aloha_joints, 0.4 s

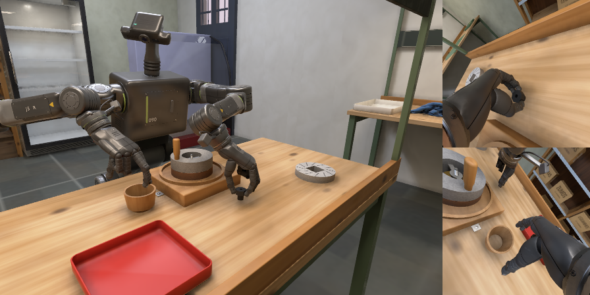R joints 71 85 -51 126 85 -64 15, 429 -311 97, 0 0 -100, 89 45 0, 96, tips 15 -12 123, 24 105 124, 6 105 125, -10 40 66, -22 39 59. L joints 101 -7 -95 63 58 -96 106, 601 -61 39, 0 0 -100, -80 -60 0, 23, tips 16 -28 124, 24 -65 125, 6 -66 126, -10 -43 56, -22 -42 51. Torso joints 179. Base. Camera 1059 -586 394, -68 66 -31, 70 72 1
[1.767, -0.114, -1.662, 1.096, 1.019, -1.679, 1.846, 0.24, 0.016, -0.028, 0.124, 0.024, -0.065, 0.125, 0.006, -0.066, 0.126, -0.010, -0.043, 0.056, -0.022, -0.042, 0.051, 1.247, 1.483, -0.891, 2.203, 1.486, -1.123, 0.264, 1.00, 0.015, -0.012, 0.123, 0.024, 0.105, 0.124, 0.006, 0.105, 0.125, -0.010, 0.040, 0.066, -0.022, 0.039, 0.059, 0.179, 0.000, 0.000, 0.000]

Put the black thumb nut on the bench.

[1.748, -0.113, -1.665, 1.097, 0.999, -1.670, 1.855, 0.08, 0.017, -0.043, 0.120, 0.023, -0.057, 0.123, 0.006, -0.059, 0.123, -0.010, -0.042, 0.056, -0.021, -0.041, 0.052, 1.249, 1.483, -0.889, 2.203, 1.488, -1.125, 0.264, 1.00, 0.015, -0.011, 0.123, 0.024, 0.105, 0.124, 0.006, 0.105, 0.125, -0.010, 0.040, 0.066, -0.022, 0.040, 0.059, 0.178, 0.000, 0.000, 0.000]
